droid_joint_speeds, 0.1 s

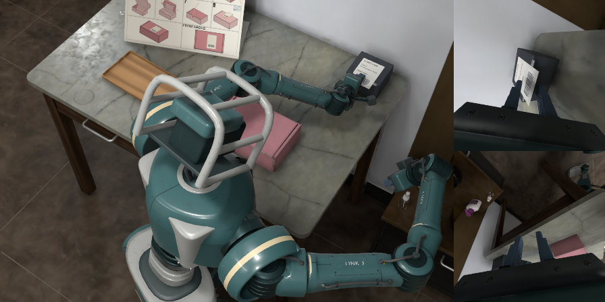R joints 87 33 -95 72 -66 66 -56, 566 -104 133, 0 49 -87, -100 2 1, 28. L joints 76 20 -103 53 15 -55 11, 746 262 81, 82 40 -42, -38 -17 -91, 30. Torso joints 349. Base. Camera -286 -659 1569, 29 50 -82, 85 -52 -1

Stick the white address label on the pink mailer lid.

[0.00, 0.00, 0.00, 0.00, 0.00, 0.00, 0.00, 0.75, 0.00, 0.00, 0.00, 0.00, 0.00, 0.00, 0.00, 0.79, 0.000, 0.000, 0.000, 0.00]
